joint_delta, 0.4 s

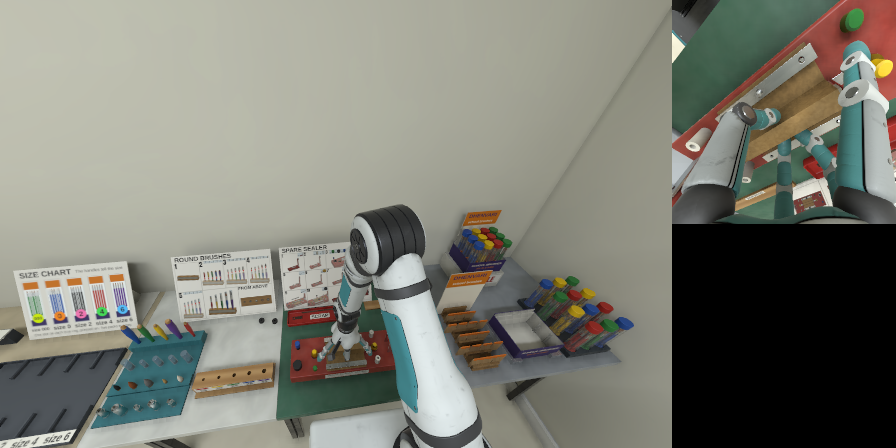R joints -15 37 129 1 13 15, 424 98 83, 0 0 -100, 100 -1 0, 25, tips 0 -20 147, 96 -31 143, 12 17 147, -12 17 146, -89 -29 145. Torso joints 756. Base. Camera 29 178 958, 80 -9 -60, -11 -99 0

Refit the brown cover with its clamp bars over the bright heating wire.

R500500500500499500518t500491500i510497493m505507500r494507500l483495489 B500500500
